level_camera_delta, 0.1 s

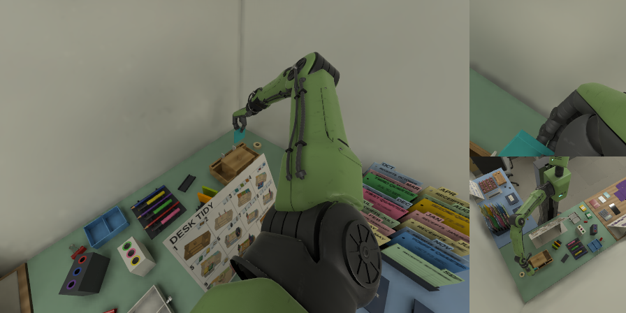R 25 489 672, 0 100 -1, -73 1 68, 5, tips 16 35 124, 24 55 125, 7 54 125, -10 43 55. Base. Head -49 46. Camera 682, 0 72 70, 100 0 0

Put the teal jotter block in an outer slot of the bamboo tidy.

R498497500499496497495t501514495i499495498m499490495r500500500
